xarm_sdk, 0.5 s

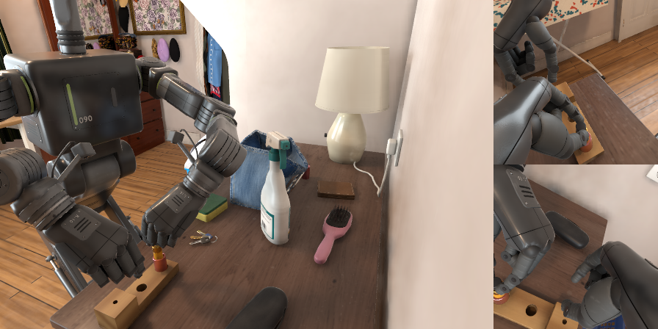R 526 -223 118, -6 25 -97, 97 23 0, 15, tips 15 26 124, 15 68 126, 6 43 74, -10 40 66, -21 39 60. L 479 -133 100, -44 -6 -90, -9 100 -2, 3, tips 15 -33 124, 18 -57 126, 6 -45 62, -10 -42 56, -22 -41 51. Base. Camera 925 -401 472, -56 72 -40, 79 61 -2
right.set_servo_cartesian([525.9, -222.9, 117.7, 179.8, -15.0, 103.3])
right.set_gripper_position(133)
right.move_thumb(14.7, 25.6, 124.0)
right.move_index(15.4, 67.8, 125.6)
right.move_middle(6.4, 43.5, 74.1)
right.move_ring(-10.1, 40.1, 66.1)
right.move_little(-21.1, 39.0, 59.8)
left.set_servo_cartesian([478.5, -132.6, 99.9, -178.8, -26.5, -175.3])
left.set_gripper_position(30)
left.move_thumb(15.5, -32.6, 124.1)
left.move_index(17.7, -56.6, 125.9)
left.move_middle(6.3, -45.4, 62.3)
left.move_ring(-10.0, -42.4, 56.2)
left.move_little(-21.7, -41.5, 51.2)
base.move(0.0, 0.0, 0.0)

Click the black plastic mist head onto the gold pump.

right.set_servo_cartesian([526.1, -222.9, 117.5, 179.9, -15.0, 103.3])
right.set_gripper_position(139)
right.move_thumb(14.7, 25.5, 124.0)
right.move_index(15.2, 67.5, 124.8)
right.move_middle(6.3, 44.0, 73.2)
right.move_ring(-10.2, 40.2, 66.0)
right.move_little(-20.8, 38.9, 59.9)
left.set_servo_cartesian([478.6, -131.7, 89.1, -179.0, -26.5, -175.2])
left.set_gripper_position(0)
left.move_thumb(16.0, -45.6, 120.3)
left.move_index(18.9, -42.8, 120.8)
left.move_ring(-10.5, -41.9, 56.7)
left.move_little(-21.2, -40.9, 51.3)
base.move(0.1, -0.1, 0.0)
